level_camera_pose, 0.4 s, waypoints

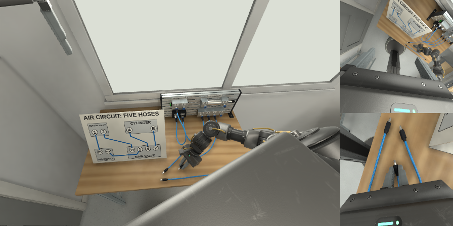R 70 792 262, -41 87 -29, -57 0 82, 12. L -255 130 243, 0 100 0, 89 0 46, 110. Base. Head -27 51. Camera 807, 0 78 63, 100 0 0
R518698315459587471443500582012 L436532311500600500589500546110 B500500500 E500500

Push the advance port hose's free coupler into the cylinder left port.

R522683319455587480460500592000 E500499
